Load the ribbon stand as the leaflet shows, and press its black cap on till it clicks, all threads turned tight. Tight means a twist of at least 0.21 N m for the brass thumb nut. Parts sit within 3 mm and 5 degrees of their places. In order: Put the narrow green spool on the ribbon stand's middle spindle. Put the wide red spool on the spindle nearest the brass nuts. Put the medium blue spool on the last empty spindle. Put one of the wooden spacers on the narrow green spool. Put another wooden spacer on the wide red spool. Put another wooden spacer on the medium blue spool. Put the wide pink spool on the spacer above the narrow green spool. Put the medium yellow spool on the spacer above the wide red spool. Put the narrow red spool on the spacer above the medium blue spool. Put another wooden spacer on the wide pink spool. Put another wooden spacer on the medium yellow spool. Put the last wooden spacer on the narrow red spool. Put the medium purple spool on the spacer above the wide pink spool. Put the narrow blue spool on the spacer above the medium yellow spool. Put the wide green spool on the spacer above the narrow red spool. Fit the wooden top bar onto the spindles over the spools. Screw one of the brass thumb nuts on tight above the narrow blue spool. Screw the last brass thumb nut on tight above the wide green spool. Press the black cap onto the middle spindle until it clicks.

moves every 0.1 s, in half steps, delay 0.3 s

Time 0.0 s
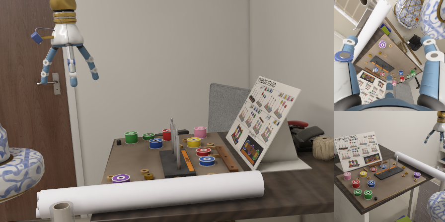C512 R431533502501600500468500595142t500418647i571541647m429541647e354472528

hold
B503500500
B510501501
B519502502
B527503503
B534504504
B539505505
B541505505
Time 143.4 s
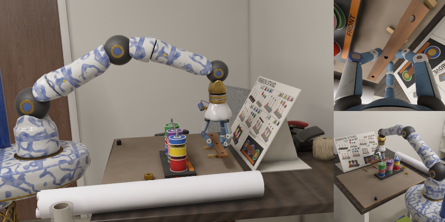C512 R537599555502600508600498508031t500473647i518512645m483512645e457514547

R427432499495500504500
R426436500
R428448501495500504500
R437472499
R452496498
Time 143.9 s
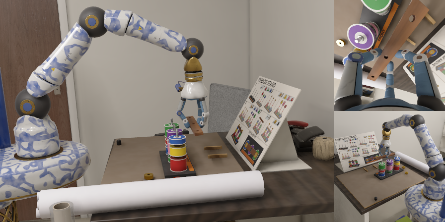C512 R518580554501600503600498508030t500473647i517512645m483512645e439492549

R473510500498500501500
R490514500
R498510501
hold
hold
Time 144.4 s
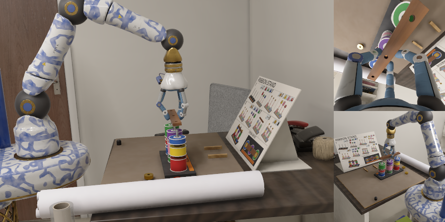C512 R503575554501600501600499508030t500473647i517512645m483512645e426483549

hold
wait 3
R502504499499500506500
R503508500499500508500
R504514502499500508500
R503518500500500507500
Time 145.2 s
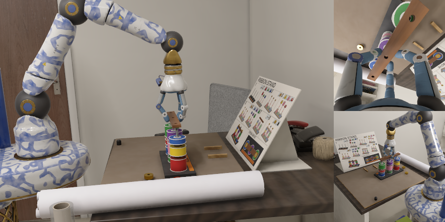C512 R503576554500600501600500508030t500473647i517512645m483512645e427484549

R502516499
R502512499
hold
R500502500
hold
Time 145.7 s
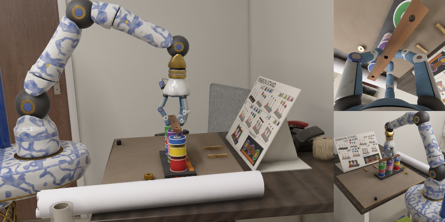C512 R503580554494600500599506508030t500473647i517512645m483512645e432486549

R500500500498498501500
hold
R500498500500500500500
R500500500
R500504500
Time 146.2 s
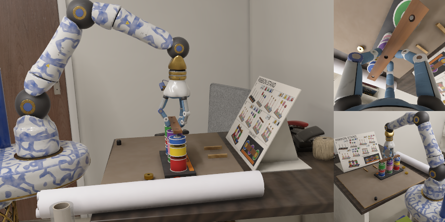C512 R503581554494600500599506509030t500473647i517512645m483512645e432487550

R500510500
R500510500
R500508500t500508497i497496499
Rt500504498i501498500m499498500
Rt500498499i507502501m492502501
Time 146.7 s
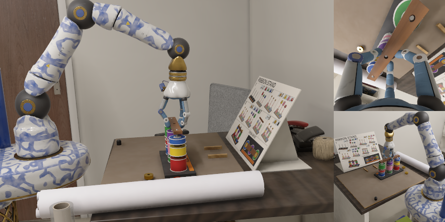C512 R503582554493600500599507509030t500473647i517512645m483512645e432487550

R499500498t500494500i512504502m488504502
Rt500494500i512504502m488504502
R500500500
hold
Ri501501500m499501500
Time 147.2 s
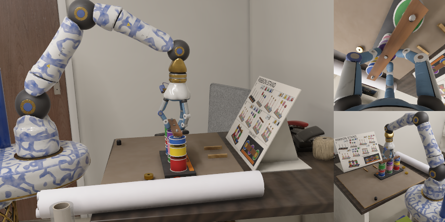C512 R503583554493600500599507509043t500469647i524515646m476515646e433487550

R500496500
R499486496
R499474486500498500500t500503500i497498500m503498500
R498468460500486500500t500502499i497498499m503498499
R497464435500470500500t500506499i493496498m508496498
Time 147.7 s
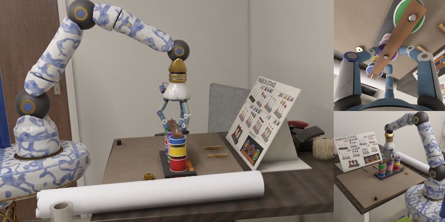C512 R503583554493600500599507509052t500466647i529517647m471517647e433487550

R495466419503452500500t500501500i499500500m501499500
R493474413503436500500t500503500i496498499m504498499
R494484410503430500500t500500501i501501501m498501501
R496496414502430499500
R496522421502428499500
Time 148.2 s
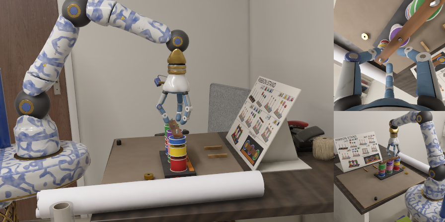C512 R503574541494600499595506531042t500470646i525514646m476514646e429485544

R496550431503428498500
R496570448503430498500
R497580465503430498500
R499584478502430496500
R499582486502434496500
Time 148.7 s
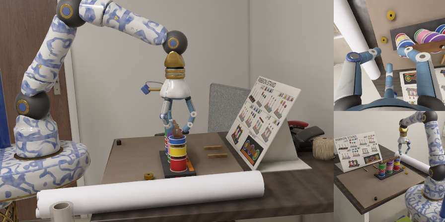C512 R501578518496600499554503584043t500470647i525515647m474515647e429486534

R498572494502450496500
R499558498502470496500
R499540498500486497500
R499524498500496500500
R500510500
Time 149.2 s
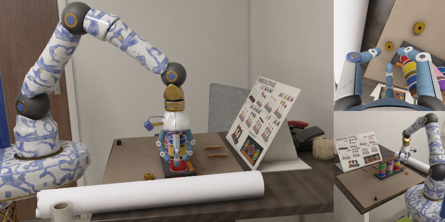C512 R501602512500600500494500600044t500470647i525515647m474515647e435493524

hold
hold
hold
R500508500
R501516502
